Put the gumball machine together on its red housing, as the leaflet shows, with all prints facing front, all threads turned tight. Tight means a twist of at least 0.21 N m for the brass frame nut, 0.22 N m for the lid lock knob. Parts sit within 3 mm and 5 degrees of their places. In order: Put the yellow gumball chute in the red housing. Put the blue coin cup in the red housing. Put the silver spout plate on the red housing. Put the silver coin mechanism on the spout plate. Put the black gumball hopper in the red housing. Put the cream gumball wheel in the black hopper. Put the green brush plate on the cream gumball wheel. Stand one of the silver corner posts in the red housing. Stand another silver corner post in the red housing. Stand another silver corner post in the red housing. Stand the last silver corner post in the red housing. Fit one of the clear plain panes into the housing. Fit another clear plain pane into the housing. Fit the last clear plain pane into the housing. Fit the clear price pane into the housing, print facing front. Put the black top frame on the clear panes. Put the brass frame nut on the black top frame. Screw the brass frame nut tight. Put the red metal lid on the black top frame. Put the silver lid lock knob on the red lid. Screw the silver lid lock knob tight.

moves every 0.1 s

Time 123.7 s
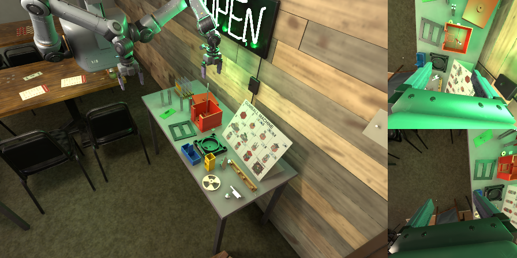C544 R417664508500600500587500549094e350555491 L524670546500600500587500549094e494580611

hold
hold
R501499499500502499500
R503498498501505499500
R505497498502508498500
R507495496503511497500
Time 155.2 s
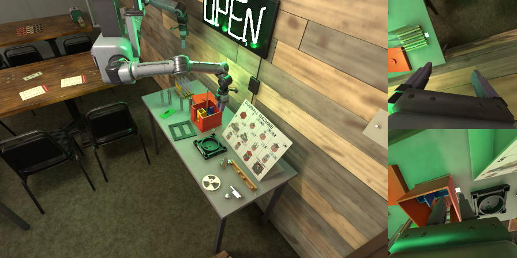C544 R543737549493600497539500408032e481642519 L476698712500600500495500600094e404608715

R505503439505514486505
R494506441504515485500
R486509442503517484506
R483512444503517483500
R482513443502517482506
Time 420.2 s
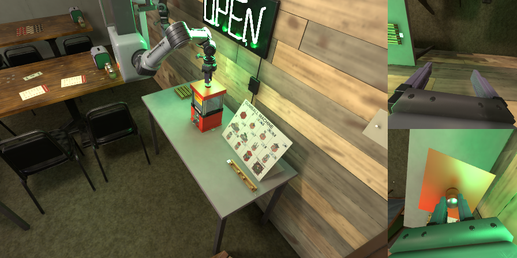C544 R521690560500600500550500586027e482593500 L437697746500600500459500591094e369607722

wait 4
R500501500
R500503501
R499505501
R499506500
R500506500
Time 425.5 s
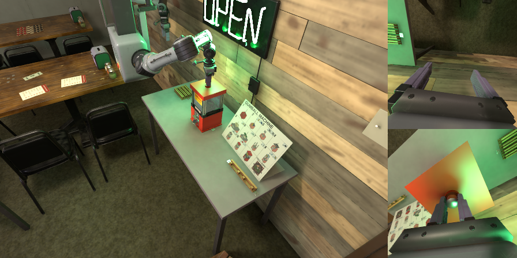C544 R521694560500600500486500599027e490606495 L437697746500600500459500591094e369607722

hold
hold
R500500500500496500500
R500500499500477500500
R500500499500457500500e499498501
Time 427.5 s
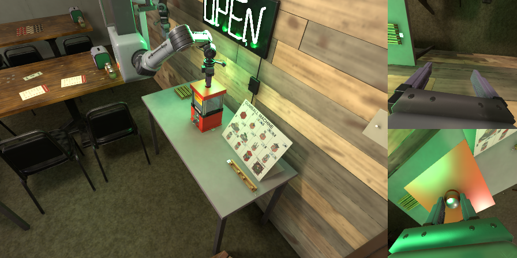C544 R521694560499600500521500402038e485596500 L437697746500600500459500591094e369607722

R500500500500446500500
R500500500500446500500e499498501
R500500500500447500500
R500500500500447500500e502504497
R500500500500446500500
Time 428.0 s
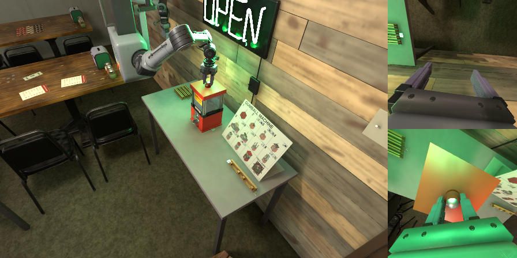C544 R521694560500600499595500467038e486597500 L437697746500600500459500591094e369607722

R500500500500446500500
R500500500500446500483e499498500
R500500500500447500500
R500500500500451500500
R500500500500469500500e499498500
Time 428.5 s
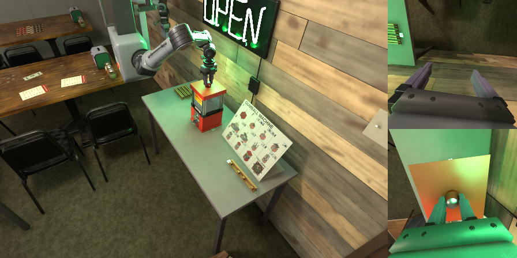C544 R521694560501600499578500562027e485595501 L437697746500600500459500591094e369607722

hold
hold
R500500500500500500492
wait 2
R500500500500523500500
R500500500500546500500
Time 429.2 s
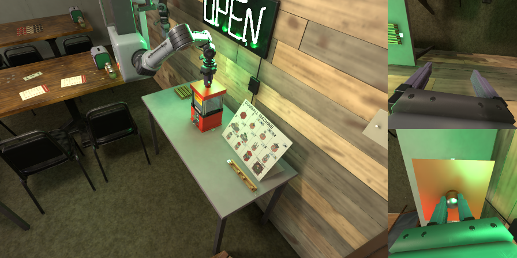C544 R521694560500600499581500559026e485596500 L437697746500600500459500591094e369607722

R500500500500553500500
R500500500500553500500
R500500500500553500500e504509495
R500500500500553500500
R500500500500554500500
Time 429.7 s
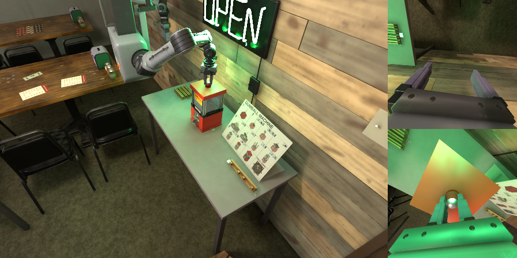C544 R521694560500600499592500462026e487600498 L437697746500600500459500591094e369607722

R500500500500554500500
R499500500500553500500
R499500500500553500500e504508495
R499500500500554500500
R499500500500554500500
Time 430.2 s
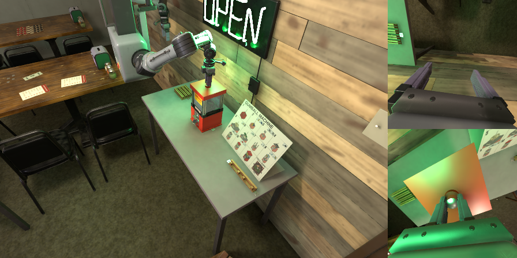C544 R521694560500600500515500401026e489603496 L437697746500600500459500591094e369607722

R499500500500553500500
R499500500500553500500e503507497
R499500501500554500500e501501499
R499500501500554500500
R499500501500553500500
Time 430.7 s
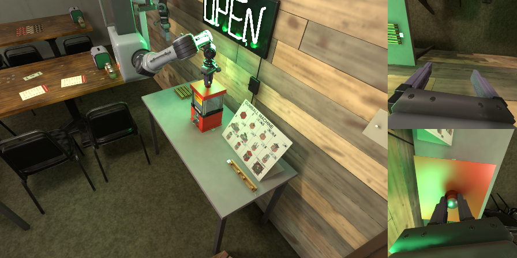C544 R521694560500600500430500428026e490604496 L437697746500600500459500591094e369607722

R499500501500553500500
R500500501500554500500
R500500501500554500500e498497502
R500500501500553500500e496493503
R500500501500553500500
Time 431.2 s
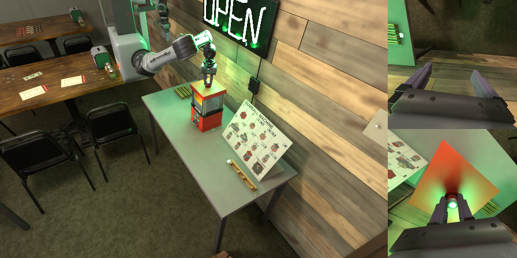C544 R521694560500600500403500523026e489604496 L437697746500600500459500591094e369607722

R500500501500554500500
R500500501500554500500
R500500501500553500500
R500500501500550500500
R500500501500531500500
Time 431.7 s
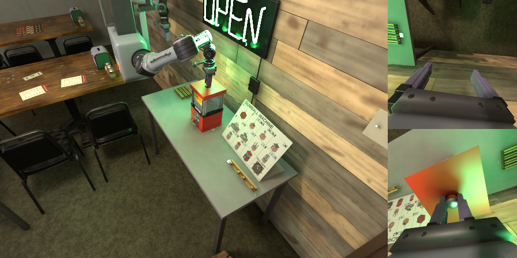C544 R521694560500600500476500597026e490606495 L437697746500600500459500591094e369607722

hold
hold
R500500500500500500500
R500500500500500500511
hold
hold
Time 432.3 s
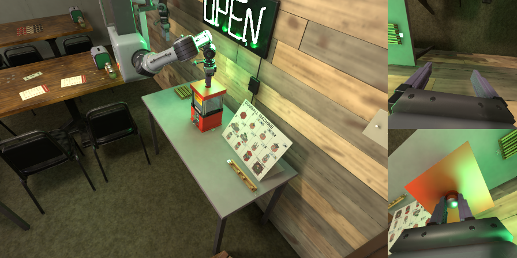C544 R521694560500600500485500599027e490606495 L437697746500600500459500591094e369607722

hold
R500500500500496500500e502502500
R500500500500477500500e501501501
R500500500500457500500
R500500500500449500500
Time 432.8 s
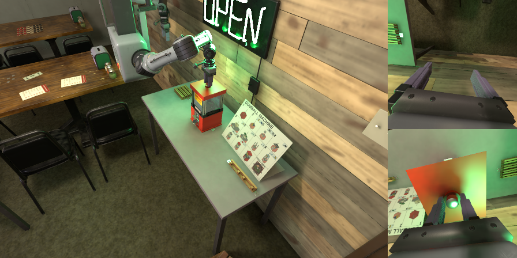C544 R521694560500600500444500583037e490605495 L437697746500600500459500591094e369607722

R500500500500447500500
R500500500500446500500e498496502
R500500500500446500500
R500500500500447500500
R500500500500447500500
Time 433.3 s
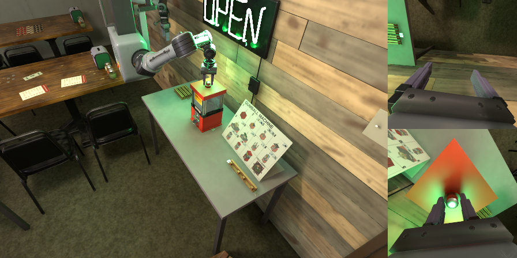C544 R521694560500600500400500506037e489602496 L437697746500600500459500591094e369607722

R500500500500447500500e498496502
R500500500500446500500
R500500500500446500500
R500500500500447500500
R500500500500447500500
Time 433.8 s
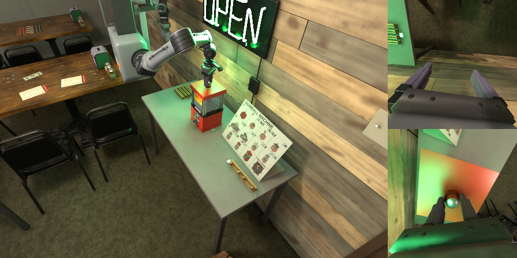C544 R521694560499600500452500412037e487599499 L437697746500600500459500591094e369607722

R500500500500447500500e498496502
R500500500501446500500
R500500500501446500500
R500500500500447500500e501501499
R500500500500447500500
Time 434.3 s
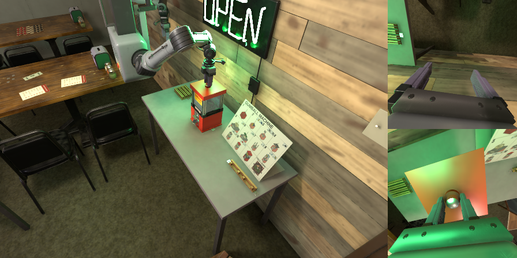C544 R521694561499600500550500414037e486597500 L437697746500600500459500591094e369607722

R500500500500447500500e499498501
R500499500500446500500e499498501
R500500500500446500500e502504498
R500500500500447500500
R500500500500447500500
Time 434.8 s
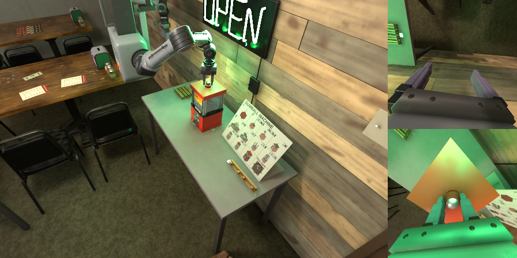C544 R521694560500600499599500488037e486597500 L437697746500600500459500591094e369607722

R500500500500446500484e499499500
R500500500500446500500
R500500500500451500500
R500500500500470500500
R500500500500489500500
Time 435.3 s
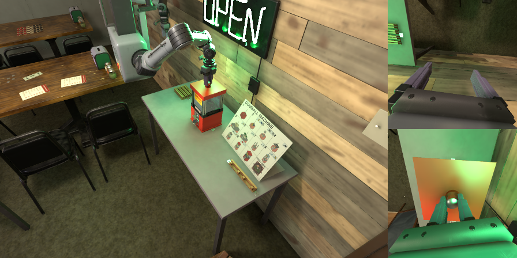C544 R521694560501600500572500570027e485595501 L437697746500600500459500591094e369607722

hold
hold
R500500500500523500492e504506496
R500500500500546500500
R500500500500554500500
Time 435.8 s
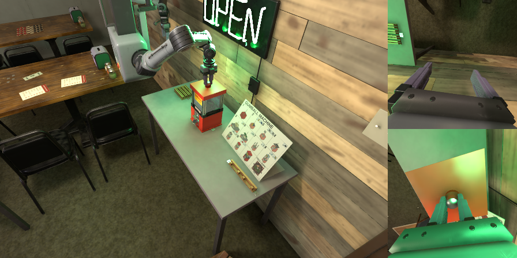C544 R521694560500600499595500533027e486597500 L437697746500600500459500591094e369607722

R500500500500554500500
R500500500500553500500
R500500500500553500500e505508495
R500500500500554500500
R500500500500554500500
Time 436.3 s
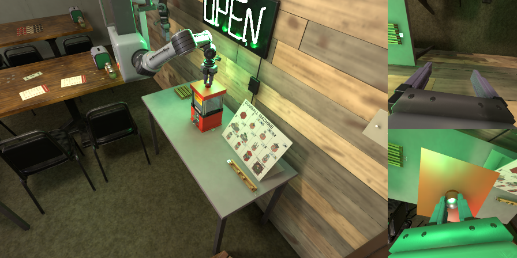C544 R521694560500600499577500436027e488600498 L437697746500600500459500591094e369607722

R499500500500554500500
R499500500500553500500
R499500500500553500500e503508495
R499500500500554500500
R499500500500554500500
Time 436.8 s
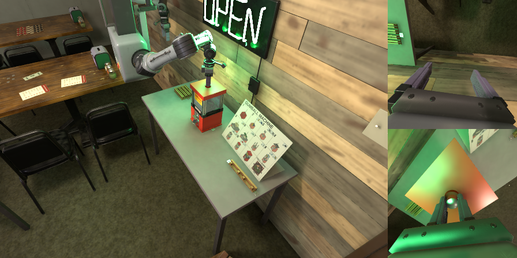C544 R521694560499600500485500401027e489604496 L437697746500600500459500591094e369607722

R499500501500554500500
R499500501500553500500
R499500501500553500500e499498501
R499500501500554500500
R499500501500553500500
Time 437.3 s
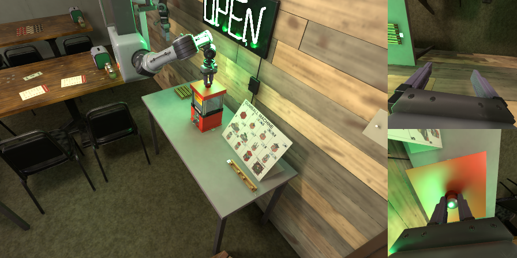C544 R521694560500600500412500453027e490604496 L437697746500600500459500591094e369607722

R500500501500553500500
R500500501500554500500e500499501
R500500501500554500500e498495503
R500500501500553500500
R500500501500553500500
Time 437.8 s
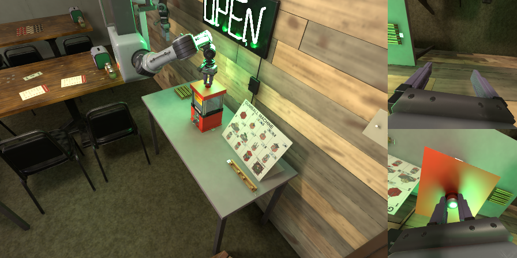C544 R521694560500600500419500559027e489604496 L437697746500600500459500591094e369607722

R500500501500554500500
R500500501500554500500
R500500501500550500500
R500500501500531500500
hold
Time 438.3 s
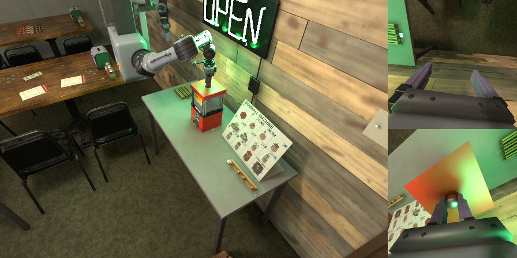C544 R521694560500600500485500599027e490606495 L437697746500600500459500591094e369607722

hold
R500500500500500500500
R500500500500500500511
hold
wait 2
R500500500500496500500
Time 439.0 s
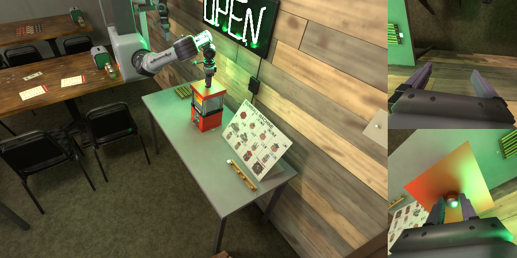C544 R521694560500600500486500599038e490606495 L437697746500600500459500591094e369607722

R500500500500477500500e501501500
R500500500500457500500
R500501500500448500500
R500500500500447500500
R500500500500447500500
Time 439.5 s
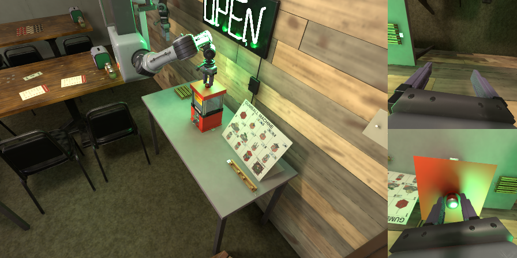C544 R521695560500600500428500570038e490604496 L437697746500600500459500591094e369607722

R500500500500447500500e498497502
R500500500500446500500
R500500500500446500500
R500500500500446500500
R500500500500447500500
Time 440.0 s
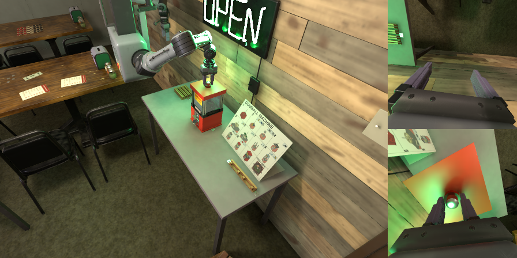C544 R521695560500600500403500475038e488601497 L437697746500600500459500591094e369607722

R500500500500447500500e498496502
R500499500500447500500
R500500500500446500500
R500500500500446500500
R500500500500447500500
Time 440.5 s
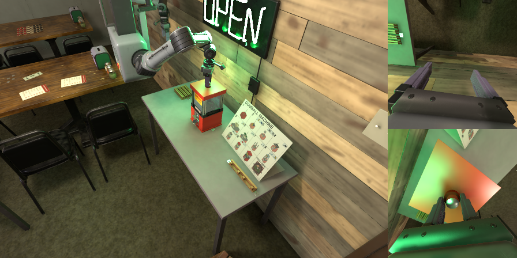C544 R521695560499600500481500402038e486598500 L437697746500600500459500591094e369607722

R500500500501447500500e497496501
R500500500501446500500e502504496
R500500500500446500500e503504497
R500500500500447500500
R500500500500447500500e498497502
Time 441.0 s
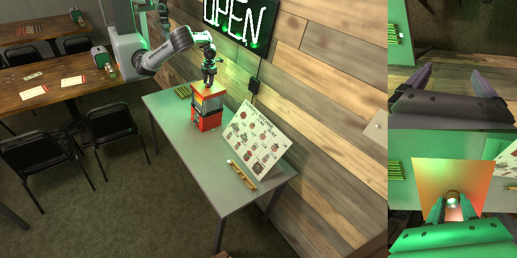C544 R521695560499600500574500433038e486597500 L437697746500600500459500591094e369607722

R500500500500446500500e502504498
R500500500500446500500
R500500500500447500500
R500500500500447500483e499498500
R500500500500447500500
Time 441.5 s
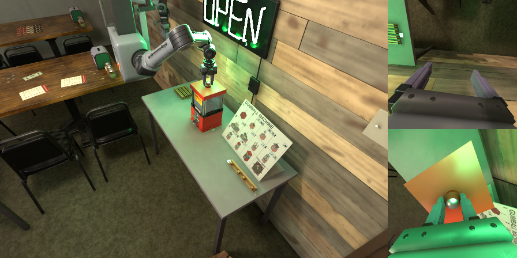C544 R521695560500600499596500529038e486597500 L437697746500600500459500591094e369607722

R500500500500450500500e498498501
R500500500500469500500
R500500500500490500500
hold
hold
R500499500500500500492
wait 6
